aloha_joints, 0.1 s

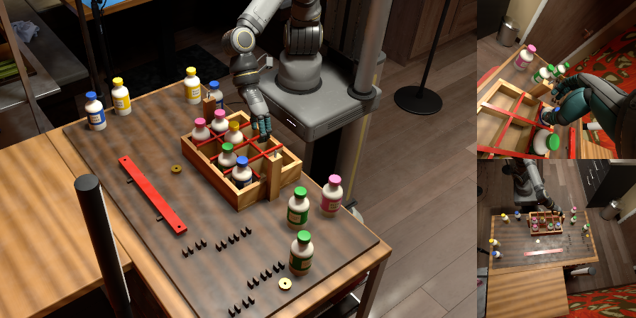R joints -55 8 -34 109 46 50 -80, 407 245 192, 1 1 -100, 25 97 1, 36, tips 12 15 104, 20 64 105, 5 64 106. Torso joints 523. Base. Camera 992 979 977, -43 -59 -68, -81 58 0
[-0.957, 0.134, -0.602, 1.899, 0.810, 0.875, -1.402, 0.45, 0.012, 0.015, 0.104, 0.020, 0.064, 0.105, 0.005, 0.064, 0.106, 0.523, 0.000, 0.000, 0.000]

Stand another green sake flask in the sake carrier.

[-1.084, 0.267, -0.599, 1.732, 0.829, 0.850, -1.243, 0.45, 0.012, 0.014, 0.104, 0.020, 0.064, 0.105, 0.005, 0.063, 0.106, 0.523, 0.000, 0.000, 0.000]
